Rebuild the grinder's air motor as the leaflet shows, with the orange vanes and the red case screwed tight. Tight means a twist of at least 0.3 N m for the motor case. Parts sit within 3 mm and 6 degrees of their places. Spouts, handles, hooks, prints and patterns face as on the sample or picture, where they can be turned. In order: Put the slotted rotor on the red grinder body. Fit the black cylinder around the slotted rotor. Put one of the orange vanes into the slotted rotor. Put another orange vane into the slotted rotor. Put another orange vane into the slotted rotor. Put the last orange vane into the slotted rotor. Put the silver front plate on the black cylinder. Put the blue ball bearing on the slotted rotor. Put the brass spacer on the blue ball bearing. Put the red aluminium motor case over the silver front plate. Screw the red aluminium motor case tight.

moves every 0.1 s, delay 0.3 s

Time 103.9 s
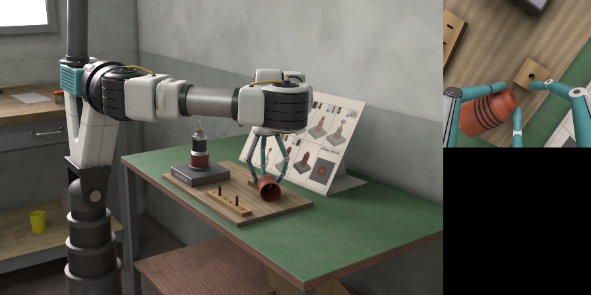C518 R530644620500600500582500558043t500472700i523513699m475516700e532568531

Rt500508499i495497499m509492498
Rm508491498
Rm507490498
Rt500507498
hold
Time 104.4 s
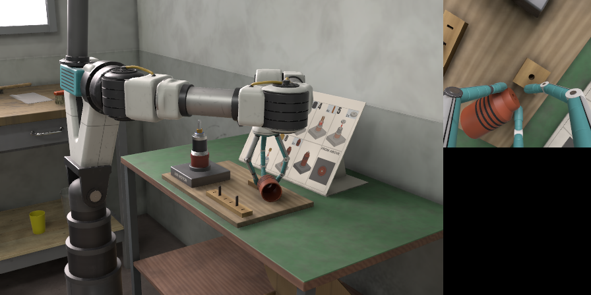C518 R530644620500600500582500558036t500473700i516509697m477516699e532568531

R499497499
R499493498
R499488495
R499485493
R499482490m507489498
R499481488
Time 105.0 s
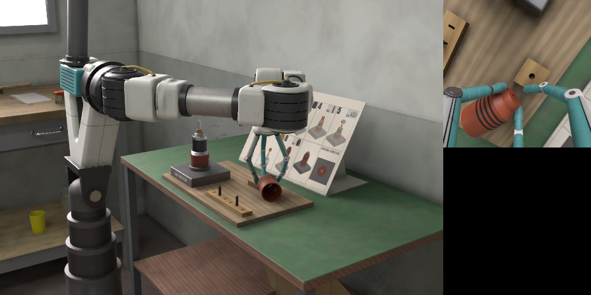C518 R530642619500600500582500558036t500473699i516509697m477516699e532567530

R500481485e493492483
R500483483
R500485481
R500487480m506488497
R500489480
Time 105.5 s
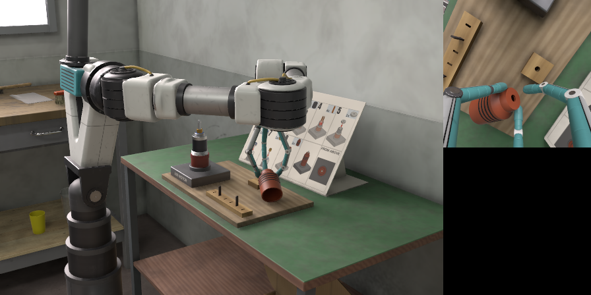C518 R530635614500600501582500558036t500473699i516509697m477516700e529564525

R500491479
R500493479
R500495478
R500497478
R500499478
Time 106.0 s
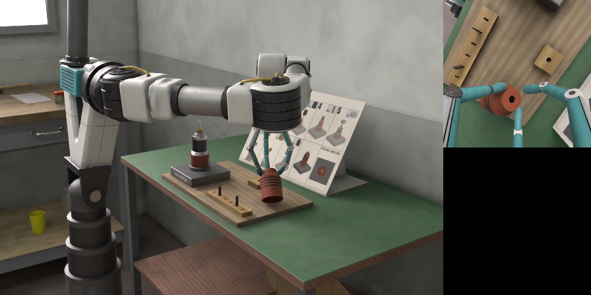C518 R531631606500600501582500558036t500473699i516509697m477516700e526563518

R500501479
R500503481
R500505483
R499505486
R499505490
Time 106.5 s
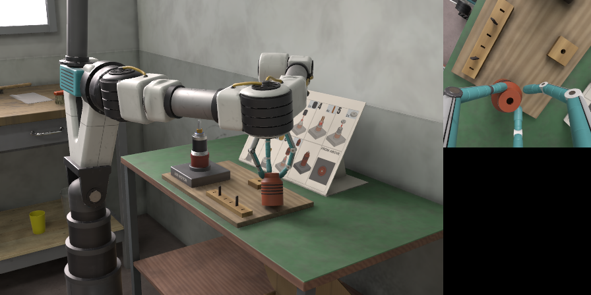C518 R532630595500600501582500558036t500473699i516509697m476515699e520564508

hold
hold
hold
hold
R499502501500501500500t500504500m504496499
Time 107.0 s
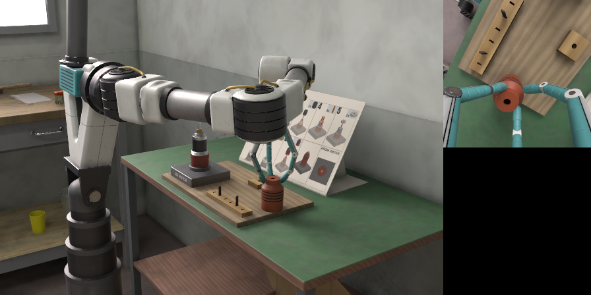C518 R532631591500600500582500558036t500473699i516509697m475514699e518565504

Rt500501500m501500500
Rt500499500i501501500m499501500
R499502500t500498500i502501500m498501500
R498502496t500497500i503502500m498500500
R498503491t500497500i503502500m497501500
R498508489t500490500i512507501m491504500
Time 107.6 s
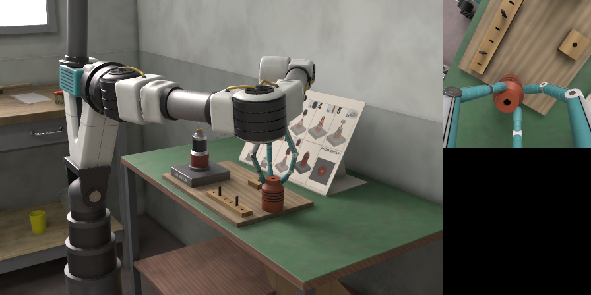C518 R532632591500600500582500557039t500472699i517510697m474516699e518565504

R499513489t500483500i517510501m485507500
R499517492t500477500i518510502m481509500
R501518495t500480500m492504500
R502516498500499499500t500488501m500501500
R503512500t500501502i502501500m504498500
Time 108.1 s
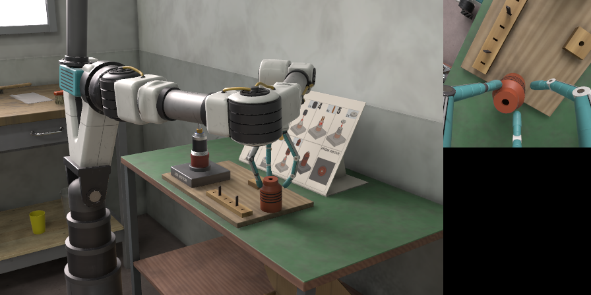C518 R532633588499600500582500557066t500460698i531518698m463521699e515565501

Rt500509502
Rt500516502
Rt500520502
Rt500522502
Rt500524501
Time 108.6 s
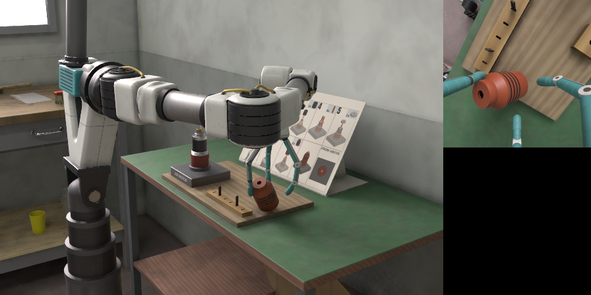C518 R531637586498600499582503557092t500435698i539523699m460523699e515566501

Rt500525500
Rt500511499
R496498500t500497500
R494496500500500499500t500492500
R494497500
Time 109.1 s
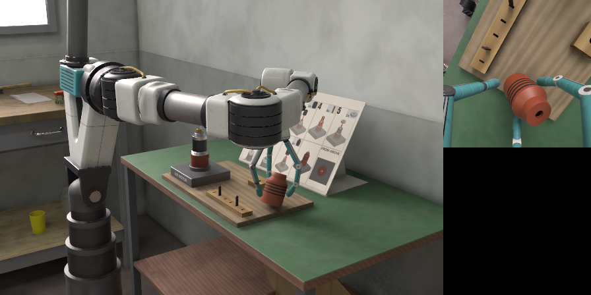C518 R532639587499600499582501557074t500462700i540523699m460523699e515567501

R494497500499500501500
R493497500t500499500
R493497500
R494498501500500501500
hold
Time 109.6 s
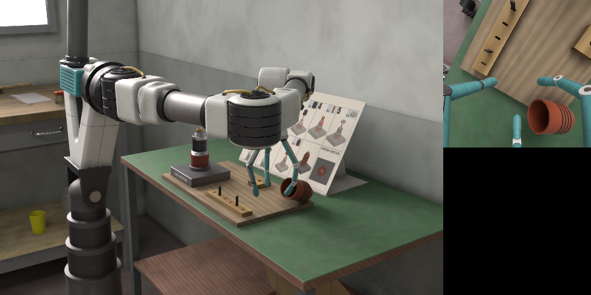C518 R530638587499600499582501557079t500455699i540523699m460523699e515567500

hold
hold
hold
hold
R503496502500512500500t500502500i498499500m502499500
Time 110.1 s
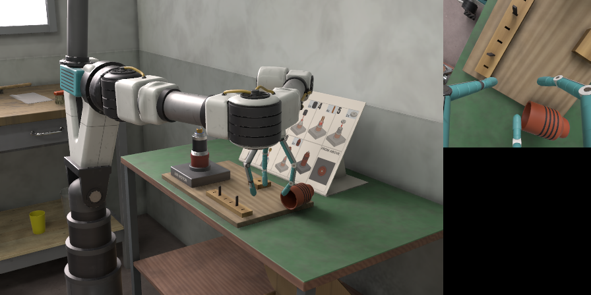C518 R529638587498600499582502557079t500455699i540523699m460523699e515567500

R508493504499524499500t500505500i493496500m507496500e503496504
R512490507499536499500i496498500m509495500e505495506
R515489509499542499500t500505500i496498500m504498500e506495507
R516489509500546499500t500505500i496498500m503498500
R517489509500547499500t500503500m503498500
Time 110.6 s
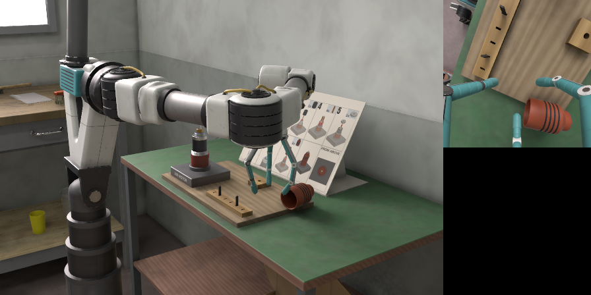C518 R532636588498600499593502537068t500459699i535520699m465520699e516565502

R517490509499548499500t500508498i489493498m511494498
R518491509499548499500t500502500i498499500m502499500
R519491510499548499500t500500501i501501501m498501501
R518491510500548499500t500497501i505503501e506496508
R518492510500548499500
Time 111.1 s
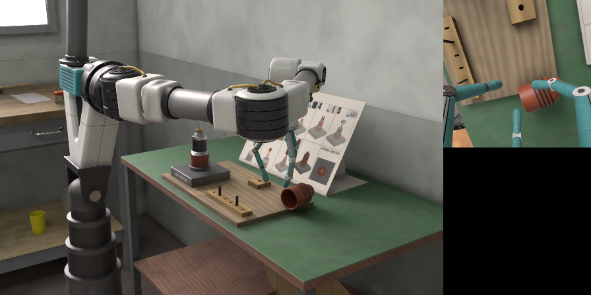C518 R539632591498600499597501476051t500466698i527516699m473515698e519564505

R518493510500547499500i501500500m499501500
R519493510500547499500
R518494509500548499500
R518494509500548499500
R517495509500548499500e506498510
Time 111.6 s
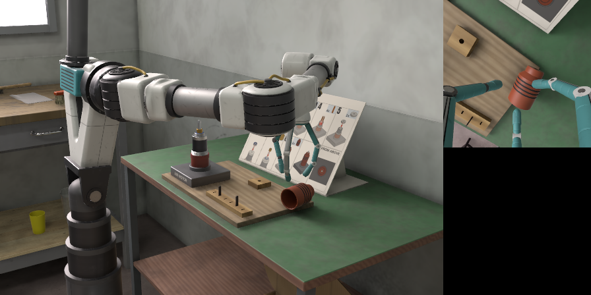C518 R548629596499600500551500414059t500464699i531518700m469518700e523563512

R516496509500548499500e506496511
R515498508500548499500e505498509
R514500507500548499500e505498510
R512502507500546499500
R509505505500542500500
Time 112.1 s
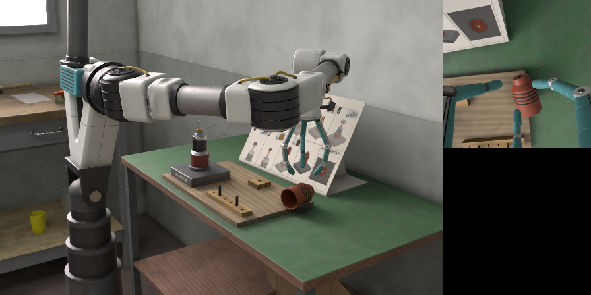C518 R556628600500600500482500402059t500464699i531518700m469518700e526562517

R505506504500534500500
R502505502500522499500
R500502501500511499500
hold
hold
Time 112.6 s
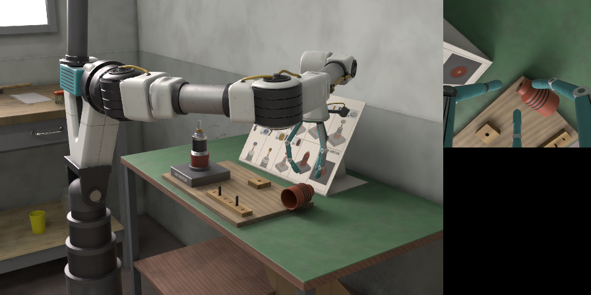C518 R560630602500600500431500427059t500464699i531518700m469518700e527562520

hold
R499508499
R500518497500501500500
R500527497
R500530498
R499526499
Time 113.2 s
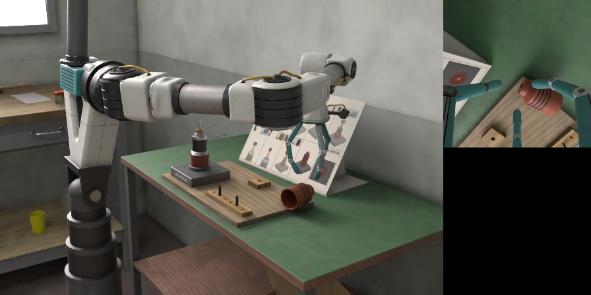C518 R560632602500600500429500430059t500464699i531518700m469518700e527563519

R499518500
R498509501
R498503501
hold
hold
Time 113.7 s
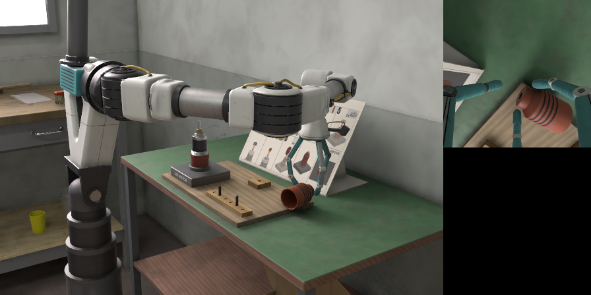C518 R561643601500600500428500430059t500464699i531518700m469518700e527567519

hold
R499499500t500505500i495497500m505497500
Rt500511500i490494500m510494500
R499499501500499500500t500512500i489494500m511494500
Rt500502499i497499499m503498499
Rt500501499i494497498m506497498
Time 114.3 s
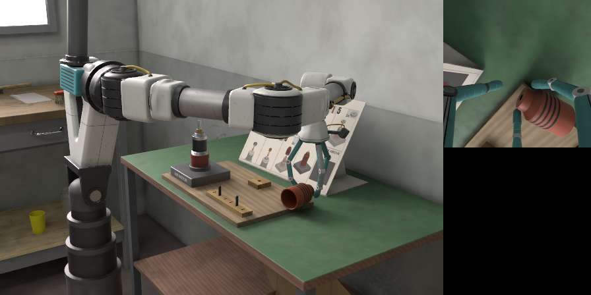C518 R561644601500600500428500430049t500469699i527515700m473516700e527567519

Rt500501499i492497497m508497497
Rt500506499i490495498m510496498
hold
hold
hold
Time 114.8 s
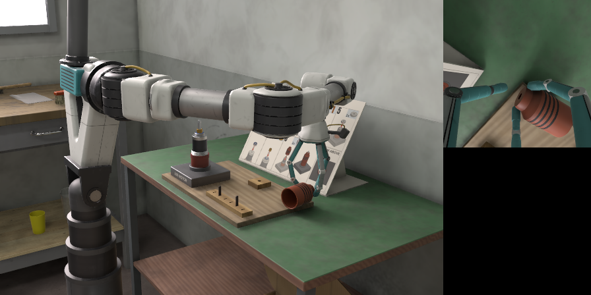C518 R561644601500600500429500430040t500476698i525512699m475512699e527567519

hold
R497494499500501500500
R495491499
R492487502
R490487505
R488486510
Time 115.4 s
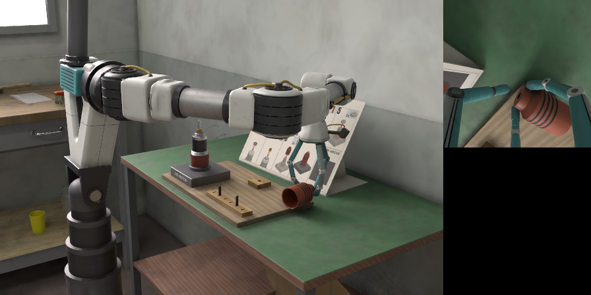C518 R561643601500600500429500430037t500479698i524510699m475511699e527566519

R485487513
R483487515e503493506
R482487514e503494506
R481487511
R480487507
